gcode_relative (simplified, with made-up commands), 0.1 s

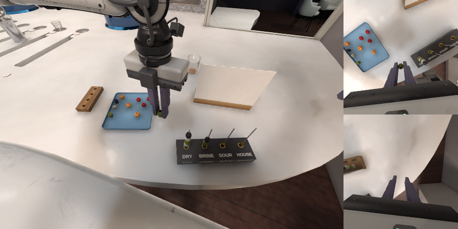R 599 -395 177, 0 0 -100, -24 -97 0, 30. L 365 142 153, 0 0 -100, -6 -100 0, 18. Base. Head 20 51. Camera 142 26 443, 60 22 -77, 34 -94 0

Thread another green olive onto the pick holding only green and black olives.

T2 G91 G1 X-0.2 Y-23.2 Z7.7 A0.1 B0.2 C-2.6 S12.3
